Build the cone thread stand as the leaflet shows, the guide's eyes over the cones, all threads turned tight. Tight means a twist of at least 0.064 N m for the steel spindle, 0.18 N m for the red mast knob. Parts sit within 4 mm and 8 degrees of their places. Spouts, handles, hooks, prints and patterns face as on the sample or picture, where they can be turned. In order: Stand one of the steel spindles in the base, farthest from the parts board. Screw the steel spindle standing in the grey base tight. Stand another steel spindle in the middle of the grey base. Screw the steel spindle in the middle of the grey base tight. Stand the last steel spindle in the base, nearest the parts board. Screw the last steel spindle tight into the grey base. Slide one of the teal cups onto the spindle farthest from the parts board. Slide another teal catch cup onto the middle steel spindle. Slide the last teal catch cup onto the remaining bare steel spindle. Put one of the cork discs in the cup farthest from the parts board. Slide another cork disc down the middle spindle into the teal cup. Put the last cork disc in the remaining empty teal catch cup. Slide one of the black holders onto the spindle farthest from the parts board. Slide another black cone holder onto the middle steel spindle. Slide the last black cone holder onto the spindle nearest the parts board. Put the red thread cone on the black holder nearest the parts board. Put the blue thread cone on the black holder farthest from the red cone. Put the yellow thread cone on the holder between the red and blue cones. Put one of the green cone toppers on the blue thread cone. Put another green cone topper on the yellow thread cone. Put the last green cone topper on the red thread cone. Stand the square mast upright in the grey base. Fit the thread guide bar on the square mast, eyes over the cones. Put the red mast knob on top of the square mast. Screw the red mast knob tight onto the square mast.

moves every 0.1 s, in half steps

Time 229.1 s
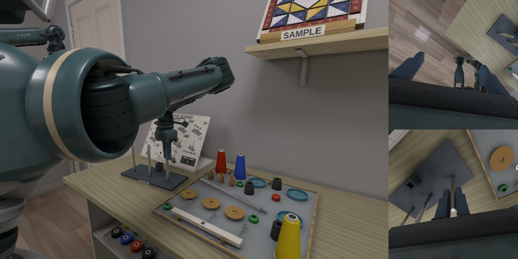C513 R471576438501600500547500412012e514493383 L353501463500600500598500480110e313466403

R498502496499614504500
R498502496499614504500
R498502499500612503500e496486499
R498502499500604503510
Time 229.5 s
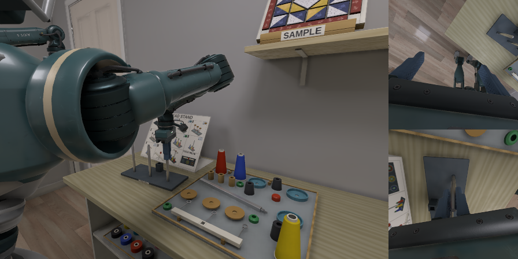C513 R471576437501600500467500406012e513491383 L353501462500600500598500480110e313466403

R498502499500568503500
hold
hold
hold
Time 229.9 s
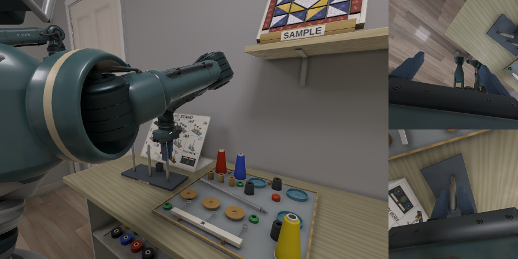C513 R470576437500600500440500420022e513490383 L353501462500600500598500480110e313466403

hold
R500500500500454500500
R500500500501408498500
R500500500501390498500
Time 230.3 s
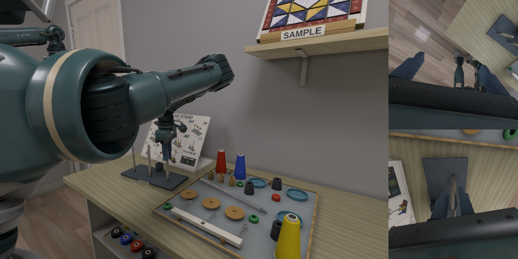C513 R470576437500600500479500402022e513492382 L353501462500600500598500480110e313466403

R500500500501388498500e504506498
R502500501501388498500
R500500500501388498500
R500500500500388500500
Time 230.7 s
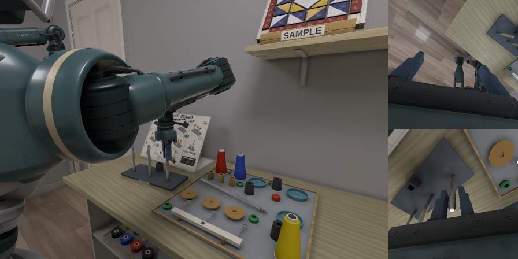C513 R470576437500600500559500419022e514494382 L353501462500600500598500480110e313466403

R500500500500388500500
R500500500503388500500e504506498
R500500500503388500500
R500500500501388498500
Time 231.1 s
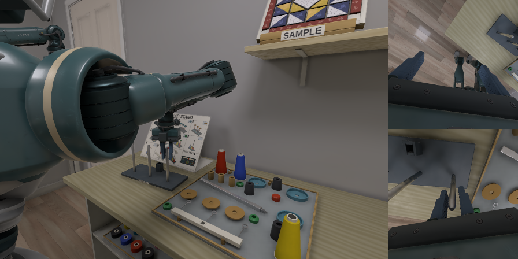C513 R470576437500600500599500489022e515496382 L353501462500600500598500480110e313466403

R500502500501388498500
R500500500501388498500
R500500500500388500500e501502498
R500500500500388500500
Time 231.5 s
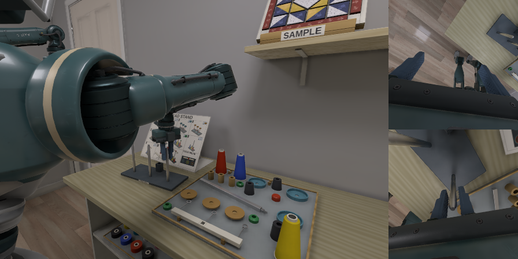C513 R470576437500600500575500566022e516497382 L353501462500600500598500480110e313466403

R500500500501388498500
R501500498501388498500
R501500498501388498500
R502500501502388501500e501500498
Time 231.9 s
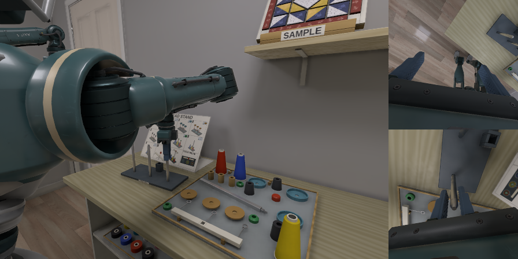C513 R470576437500600500501500600022e517499381 L353501462500600500598500480110e313466403

R500500500500388500500
R499498502501388498500
R499500502501388498500
R500500500501388498500
